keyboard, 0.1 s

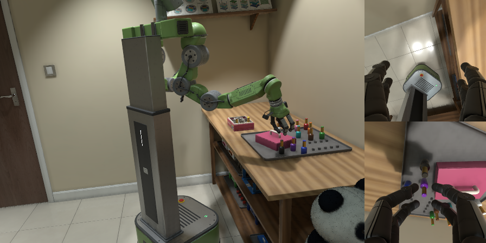R 469 456 1309, 32 94 14, -40 0 91, 23, tips 18 -19 147, 18 20 146, -18 19 146, -18 -19 147. L 34 434 2116, 0 100 0, 97 0 -23, 126, tips 18 74 147, 18 -74 147, -18 -74 147, -18 74 147. Base. Camera 581, -2 27 96, 100 8 0

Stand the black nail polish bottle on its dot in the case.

-
